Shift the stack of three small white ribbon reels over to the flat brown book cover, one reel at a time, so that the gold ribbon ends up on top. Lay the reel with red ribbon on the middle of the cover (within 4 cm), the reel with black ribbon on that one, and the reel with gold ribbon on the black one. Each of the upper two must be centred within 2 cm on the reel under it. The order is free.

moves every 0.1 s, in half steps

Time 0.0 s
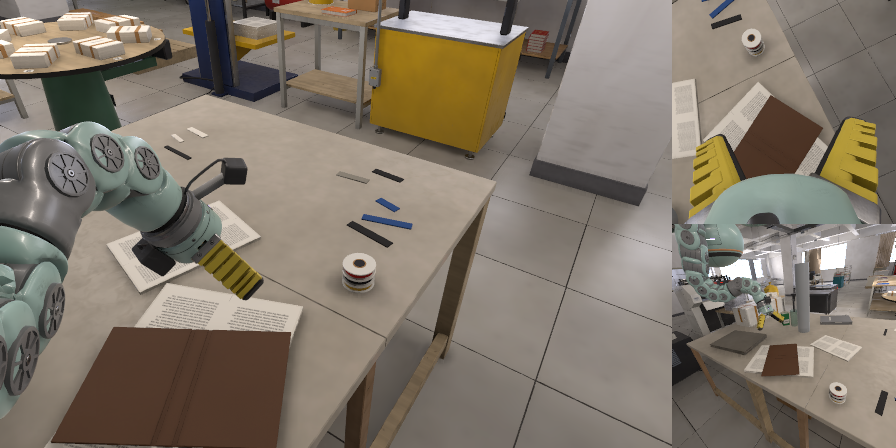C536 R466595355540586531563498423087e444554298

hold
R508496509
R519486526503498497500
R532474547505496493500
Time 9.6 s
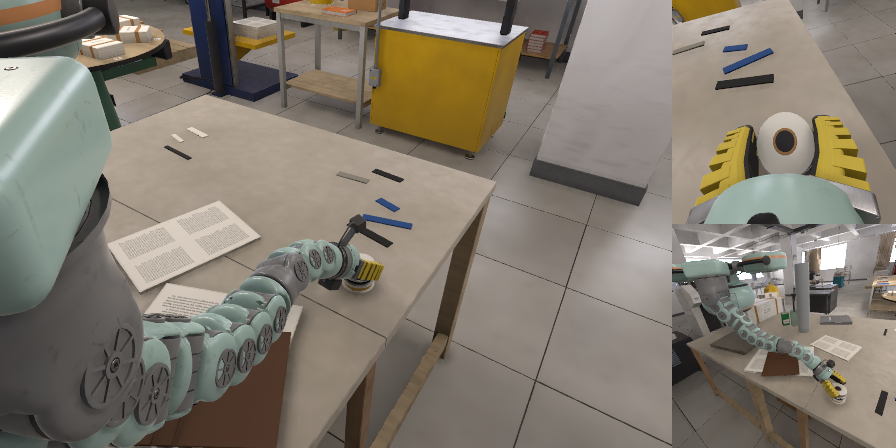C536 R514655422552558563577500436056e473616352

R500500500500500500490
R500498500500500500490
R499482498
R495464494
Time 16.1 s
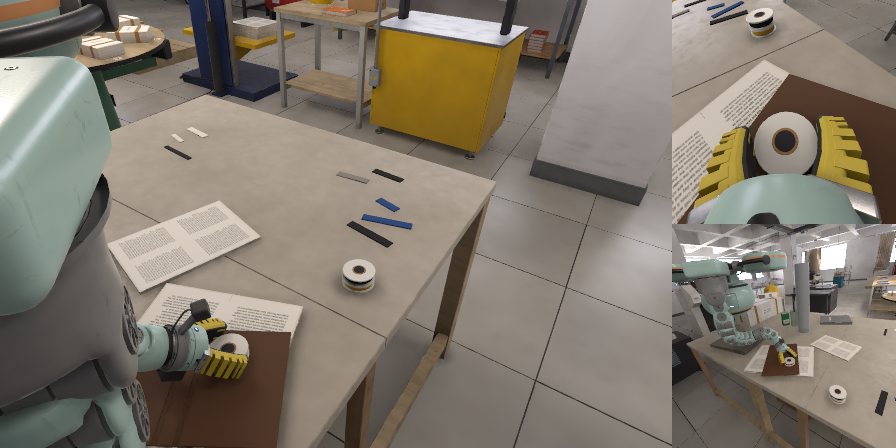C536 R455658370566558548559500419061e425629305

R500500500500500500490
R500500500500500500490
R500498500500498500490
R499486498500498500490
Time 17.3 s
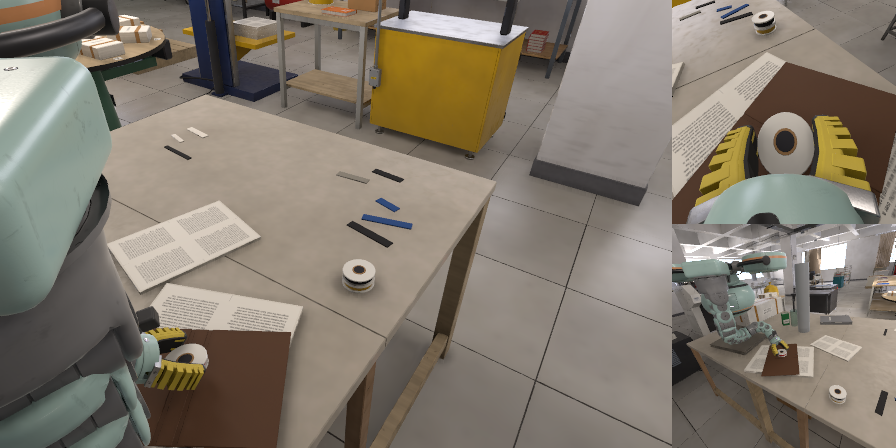C536 R441650359565558548559501419056e419625295

R491502492
R497502497
hold
hold
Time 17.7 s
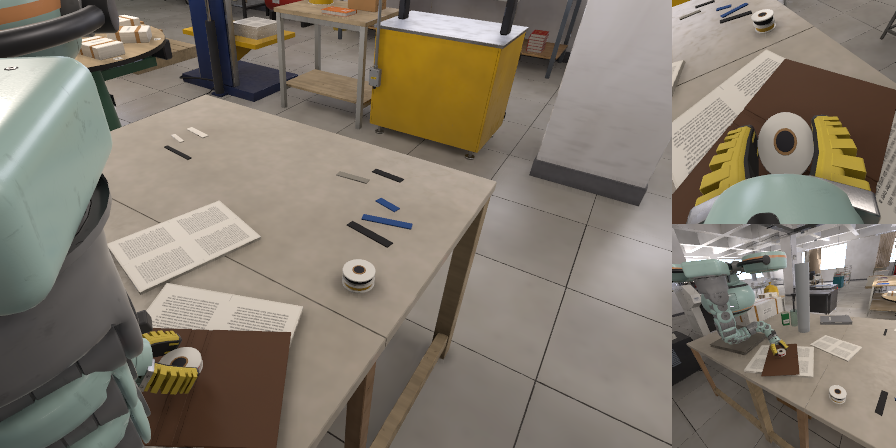C536 R440650358566558548559501419055e418625295

hold
hold
hold
R501512502
R501524502
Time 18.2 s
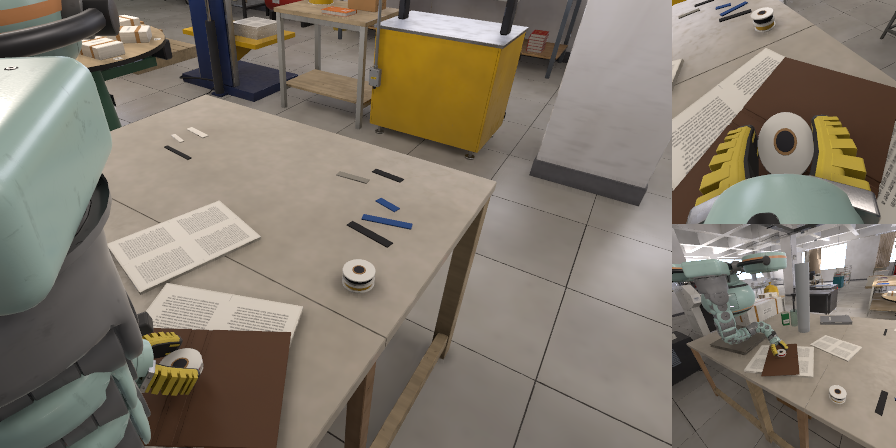C536 R440652358566558548559500419055e418625295

R501528502
R501524502
R500520500
R500514500500500500533
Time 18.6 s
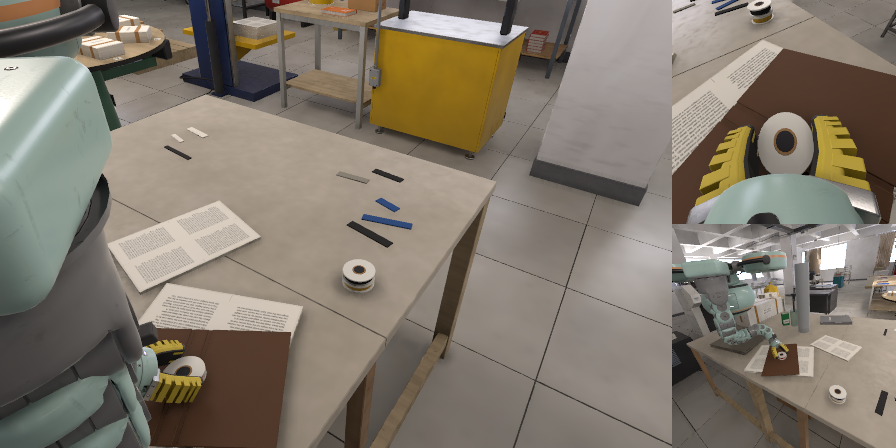C536 R440657358566558548559500419055e419627295

R498508501
hold
hold
hold
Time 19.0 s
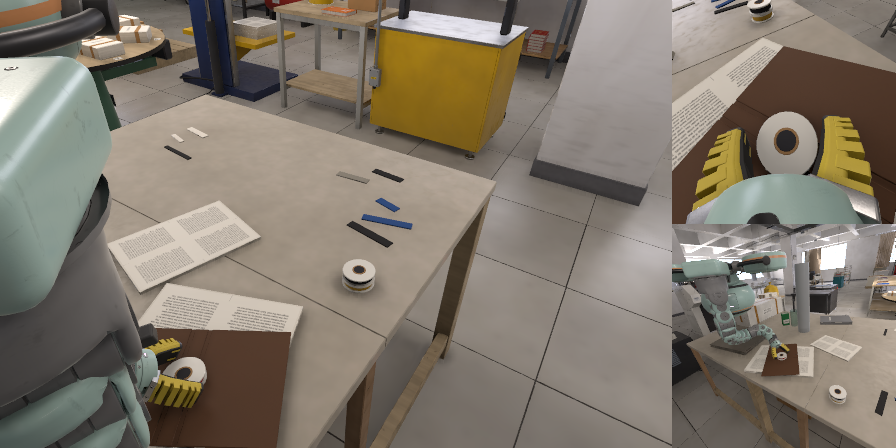C536 R440658358566558548559500419072e419627295

hold
hold
hold
hold
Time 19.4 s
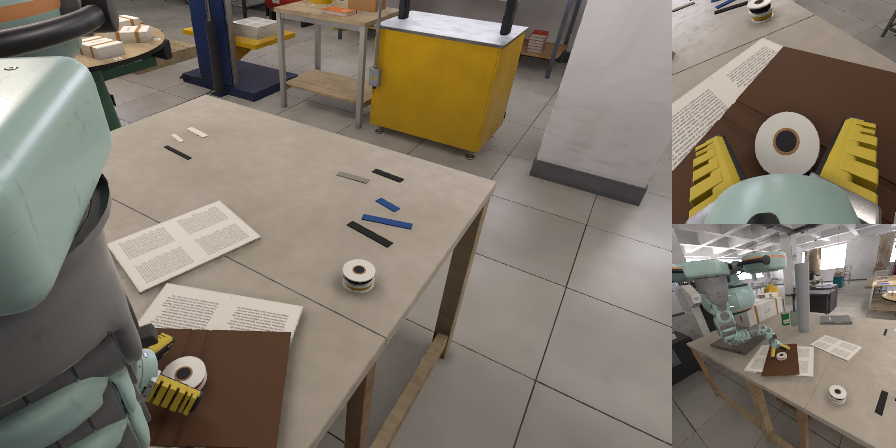C536 R440658358566558548559500419087e419627295

hold
R501480502
R505460503
R523446517500496500500
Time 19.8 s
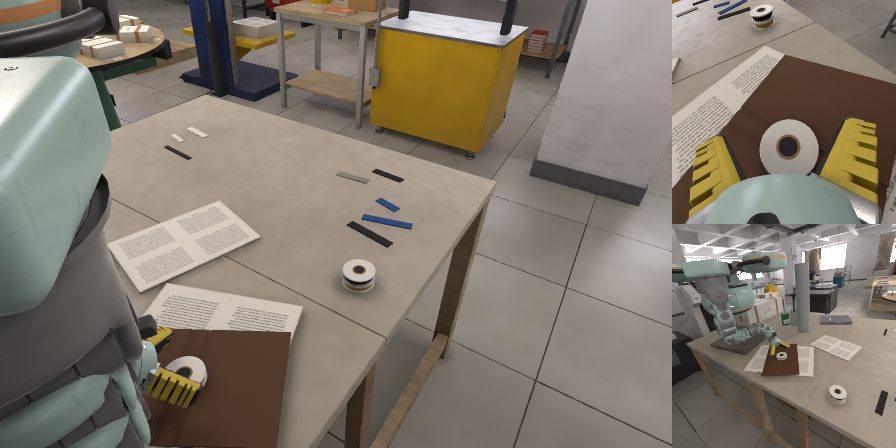C536 R441652359565558548559500419087e419626295

R544444536500494500500
R565456552499494498500
R576472561499494498500e517492548
R581488565502492499500e524496553
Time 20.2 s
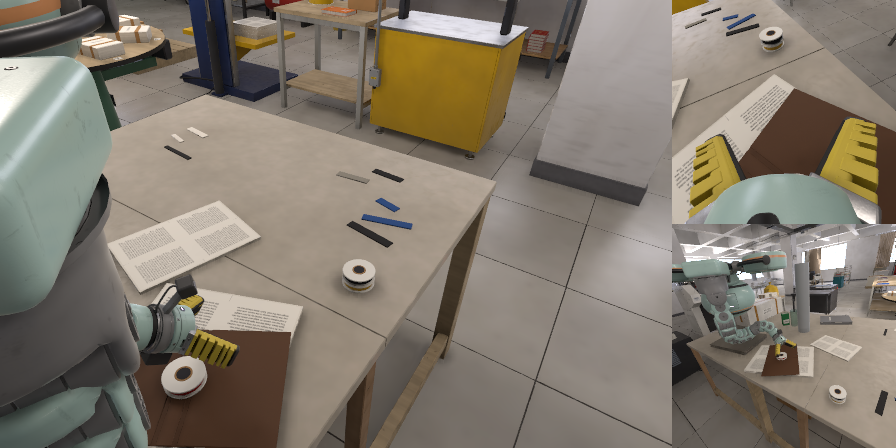C536 R453644369563559550562500422087e421623303

R581494567502490499500
R581498567502488499500
R581500567502488499500
R580500566500488500500
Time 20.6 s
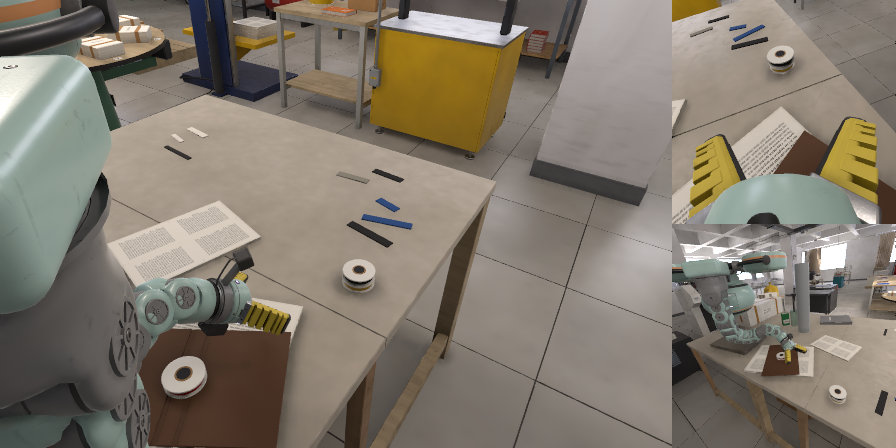C536 R472644385560558555568499427087e429624317

R580498566501488502500
R581496567503488500500
R581500565500488500500
R580500566500490500500
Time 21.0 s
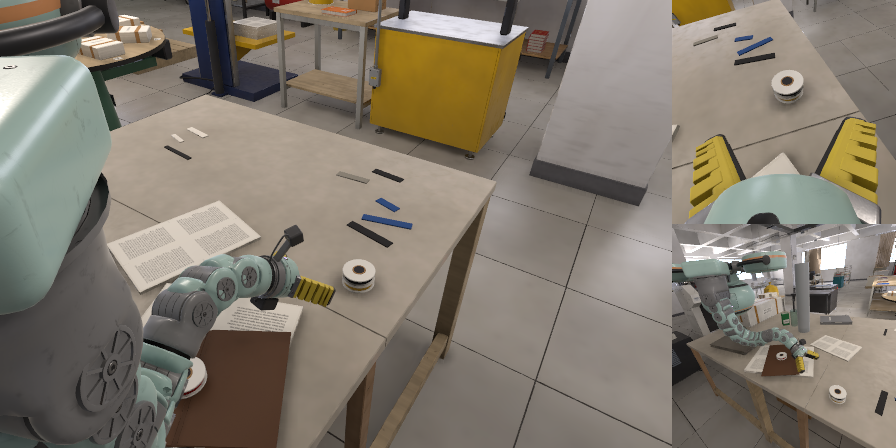C536 R487643398556558559573499432087e443623331

R580504566500490500500
R579506564501492502500
R573510558501492502500
R556512544
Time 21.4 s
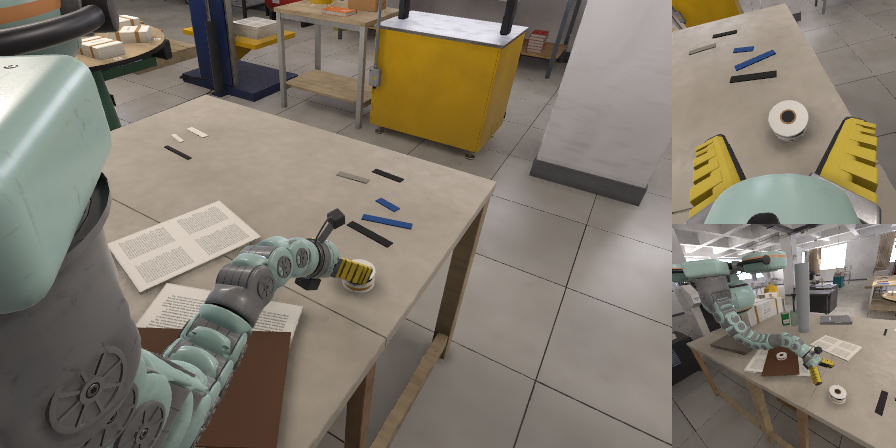C536 R506645414552558562577499436087e460620343

R539510530
R519510516
R508506506
hold
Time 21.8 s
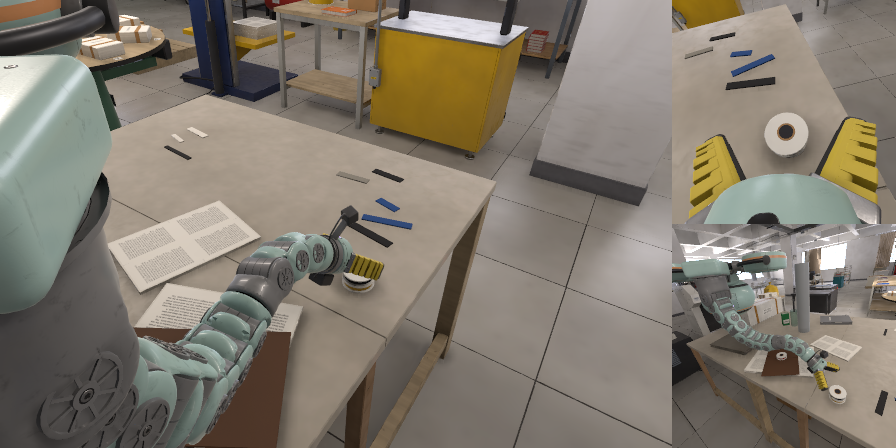C536 R510646417552558563577500437087e466618346

R500504500
hold
hold
R509514513
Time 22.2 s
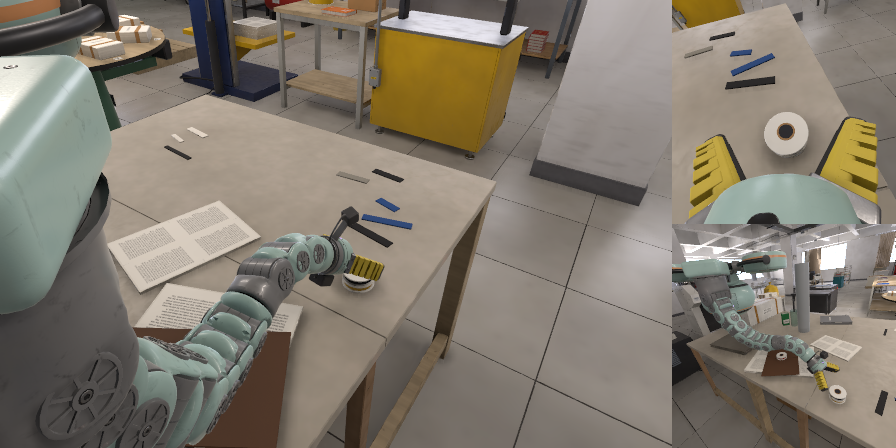C536 R510647417551558563577500437087e467618346

R516532525
R519542526
R514548520500500500460
R506544510500500500460
